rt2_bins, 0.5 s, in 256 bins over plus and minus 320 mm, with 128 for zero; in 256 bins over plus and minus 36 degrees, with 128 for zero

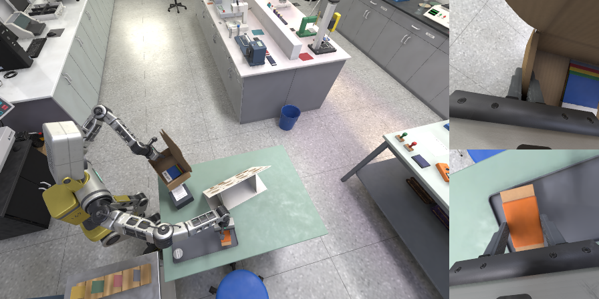R 427 -622 63, -16 -23 -96, -82 57 0, 57. L 450 6 157, 47 -4 -88, -6 -100 2, 9. Base. Camera 291 -778 1241, 38 41 -83, 72 -69 -1

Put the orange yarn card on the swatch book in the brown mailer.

0 107 156 152 129 128 205 137 128 128 128 128 128 128 255 128 128 128
